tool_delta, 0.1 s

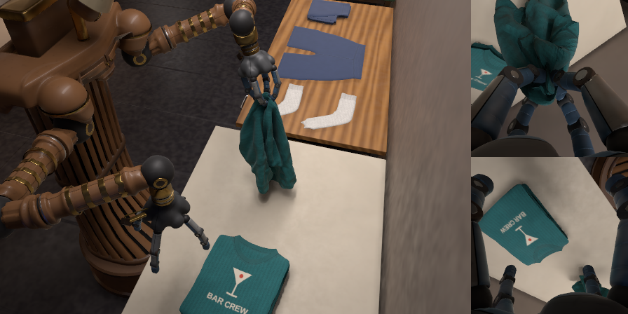R -190 1012 659, 0 100 0, 29 0 96, 195, tips 0 -110 179, 109 0 179, 0 109 179, -109 0 179. L 113 880 1148, 32 93 -19, 29 10 95, 13, tips 0 11 178, 15 -2 178, 1 -21 178, -16 -1 178. Base. Camera 2131, 0 72 70, 100 0 0

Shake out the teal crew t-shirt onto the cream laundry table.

R500500500t500500500m500500500 L484487461503490500487t500475483i464502474m498534477r536500473 B500500500
